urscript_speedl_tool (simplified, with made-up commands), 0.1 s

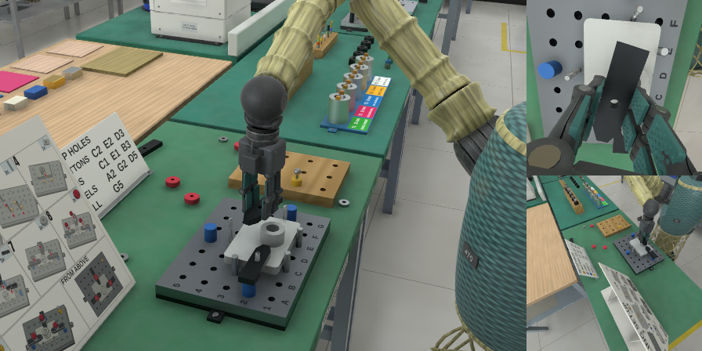R 15 656 1072, 0 100 0, 85 0 -52, 33. Base. Camera 815, 1 48 88, 100 -3 0

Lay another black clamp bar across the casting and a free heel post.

speedl(in_tool([0.159, 0.013, -0.001, -0.04, -0.01, -0.38]), a=5)
rq_move(199)
set_base([0.000, 0.000, 0.00])
